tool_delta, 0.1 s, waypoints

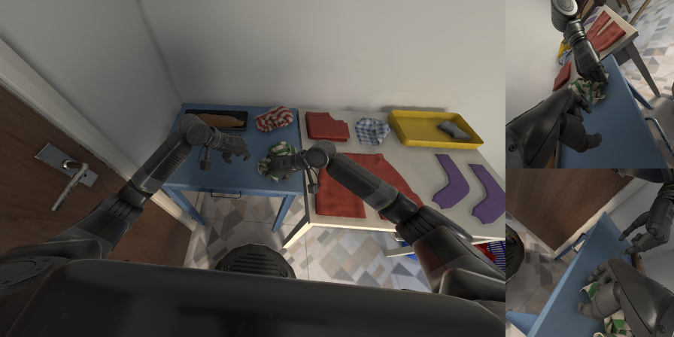R 94 587 335, 0 98 18, -100 -2 9, 28, tips 15 17 125, 15 76 125, 6 43 74, -10 40 66, -21 39 60. L -60 521 376, -1 99 17, -98 2 -18, 28, tips 15 -17 125, 15 -76 125, 6 -43 74, -10 -40 67, -22 -39 60. Base. Head 5 55. Camera 1373, 0 84 54, 100 0 0

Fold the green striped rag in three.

R501500502500500499472t501523495i502479496m500500497r500500497l500500498 L499500500500500499499t500500500i500500500m500500500r500500499l500500500 B501500500 E500499
